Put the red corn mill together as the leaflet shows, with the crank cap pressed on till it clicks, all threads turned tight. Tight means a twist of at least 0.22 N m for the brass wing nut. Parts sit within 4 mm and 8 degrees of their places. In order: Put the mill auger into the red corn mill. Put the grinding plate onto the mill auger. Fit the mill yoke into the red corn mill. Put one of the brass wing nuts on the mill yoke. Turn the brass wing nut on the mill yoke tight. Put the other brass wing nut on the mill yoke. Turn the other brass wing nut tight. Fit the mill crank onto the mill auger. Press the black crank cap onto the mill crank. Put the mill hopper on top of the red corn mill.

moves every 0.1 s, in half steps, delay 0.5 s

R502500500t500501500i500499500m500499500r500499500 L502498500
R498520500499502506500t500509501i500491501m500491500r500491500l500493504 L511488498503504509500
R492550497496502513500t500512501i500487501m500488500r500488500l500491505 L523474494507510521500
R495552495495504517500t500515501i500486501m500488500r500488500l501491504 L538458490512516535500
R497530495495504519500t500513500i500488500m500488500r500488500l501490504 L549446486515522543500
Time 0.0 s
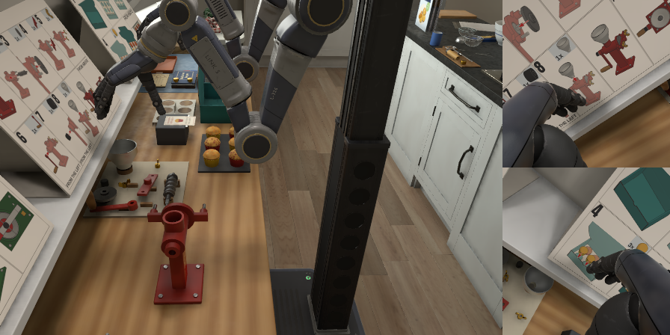C532 R441588552500600500400500496096t515488623i521606624m504606625r487607622l472604602e501604563 L443592450500600500600500504096t515512623i521394624m504394625r487393622l472396602e508606448

R498510498497502516500t500512500i500489500m500488500r500488500l500492502 L551442484516524547500
R500504500t500511500i500489500m500488500r500488500l500491502 L549442486518526550500
Rt500505500i500495500m500495500r500495500 L545444487518526550500
Rt500503500i500496500m500495500r500495500l500495500 L545444485518524548500
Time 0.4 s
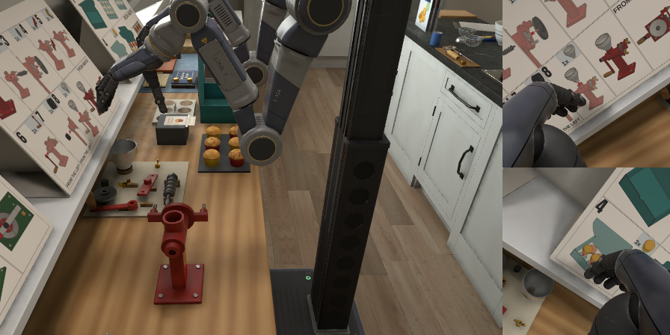C532 R439595552494600498400494497082t515498624i521594625m504596625r488596622l472597606e509607562 L445588450490599504599510499096t515512623i521394624m504394625r487393622l472396602e511607448

Rt500499500i500499500m500499500l500495500 L545444485518524548500
Rt500507499i500495499m500497499 L547444486518526550500
Rt500502500i500499500m500498500l500499500 L547446486518526550500
Rt500507500i500497500m500497500 L545446483518524550500
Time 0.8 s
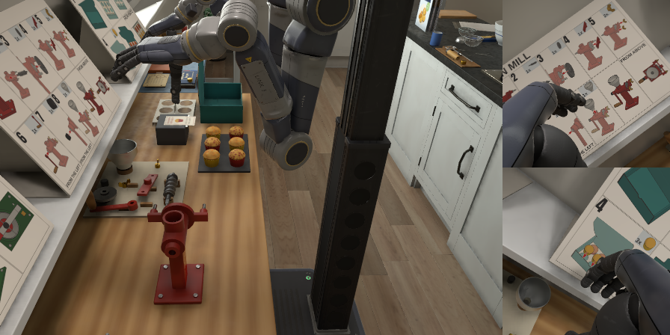C532 R438598551486599497401486499053t515513624i521580626m504582625r488582622l472586609e520610560 L454575447457588521587546485096t515512623i521394624m504394625r487393622l472396602e525610449

Rt500498500i500502500m500499500 L537456486515520541500
Rt500498500 L524470490512516526500
Rm500501500 L513484496508510513500
hold
